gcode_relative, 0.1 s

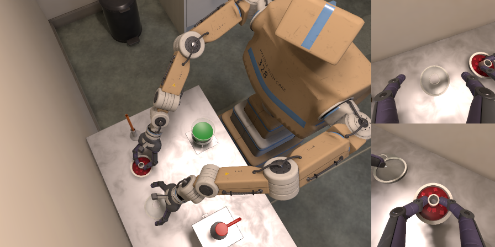R 644 -16 818, 55 32 -77, 50 -86 0, 18, tips 0 -17 146, 0 18 147. L 663 155 871, 54 -19 -82, -34 -94 0, 118, tips 0 67 146, 0 -67 147. Base. Camera 637 338 2038, -17 -32 -93, -88 47 0

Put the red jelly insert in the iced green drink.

T1 G91 G1 X0.6 Y-0.4 Z1.5 A0.0 B0.0 C0.0 S3.6
T1 M100 (thumb) 0.0 2.0 -1.0
T1 M100 (index) 0.0 -2.1 -1.0
T2 G91 G1 X0.0 Y0.0 Z0.0 A0.0 B0.0 C0.0 S117.9
